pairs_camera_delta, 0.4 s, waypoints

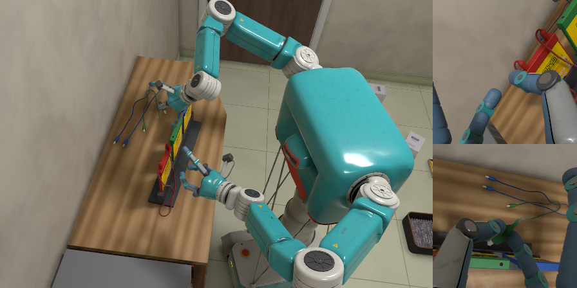R -172 -125 1275, -66 18 73, 61 -44 66, 6, tips 0 -8 122, 75 0 122, 0 11 122, -75 0 122. L -83 79 1126, -78 -37 50, 62 -59 52, 16, tips 0 15 123, 96 0 108, 0 -15 123, -96 0 108. Base. Camera 1196, 6 -63 -78

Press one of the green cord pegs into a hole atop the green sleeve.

R: position x=+28 y=+28 z=-31 rotation rx=+12.7 ry=-21.9 rz=-4.2 grip=-6 thumb thumb_x=+0 thumb_y=+24 thumb_z=-19 index index_x=+1 index_y=+0 index_z=+0 middle middle_x=+0 middle_y=-35 middle_z=-31 ring ring_x=-1 ring_y=+0 ring_z=+0 | L: position x=+0 y=+0 z=+0 thumb thumb_x=+0 thumb_y=+0 thumb_z=+0 index index_x=-1 index_y=+0 index_z=+0 middle middle_x=+0 middle_y=+0 middle_z=+0 ring ring_x=+0 ring_y=+0 ring_z=+0 | base forward=+0 left=+0 turn_left=+0.0
